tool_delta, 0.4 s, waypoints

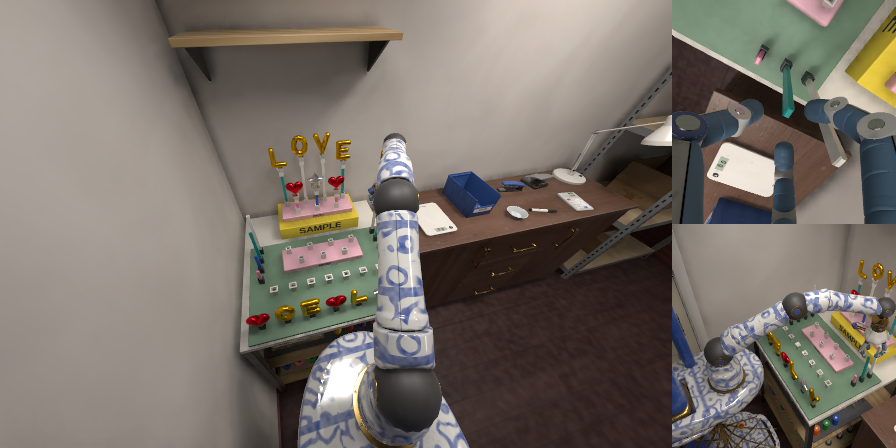R 186 581 686, 0 100 0, -25 0 97, 39, tips 0 -28 147, 24 14 146, -24 14 146. Base. Head -14 45. Camera 814, 0 71 71, 100 0 0

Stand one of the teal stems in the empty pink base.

R499499508500500500497t500503500i498499500m502499500 B500500500
